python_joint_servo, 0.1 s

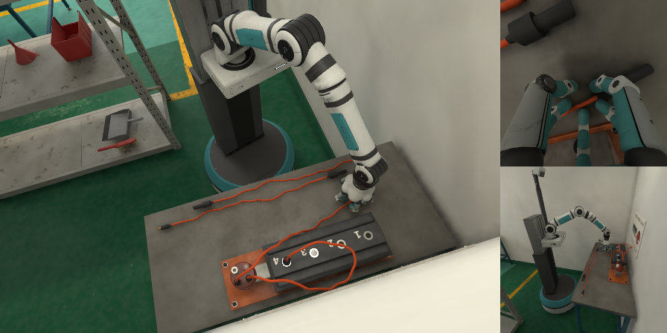R joints -8 58 76 0 46 8, 694 94 818, 0 0 -100, 100 0 0, 40, tips 0 -28 146, 27 -9 147, 16 23 146, -17 23 147, -27 -9 146. Torso joints 704. Base. Camera 853 -335 1828, -42 16 -89, 52 85 -9
arm.servo_j([-0.143, 1.014, 1.325, 0.008, 0.800, 0.142])
arm.gripper.move(0.040)
arm.move_thumb(0.000, -0.028, 0.146)
arm.move_index(0.027, -0.009, 0.147)
arm.move_middle(0.016, 0.023, 0.146)
arm.move_ring(-0.017, 0.023, 0.147)
arm.move_little(-0.027, -0.009, 0.146)
torso.move(0.704)
base.move(0.000, 0.000, 0.000)

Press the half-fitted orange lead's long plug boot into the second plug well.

arm.servo_j([-0.143, 1.021, 1.321, 0.007, 0.794, 0.140])
arm.gripper.move(0.029)
arm.move_thumb(0.000, -0.021, 0.146)
arm.move_index(0.020, -0.006, 0.147)
arm.move_middle(0.012, 0.017, 0.146)
arm.move_ring(-0.013, 0.018, 0.147)
arm.move_little(-0.020, -0.006, 0.146)
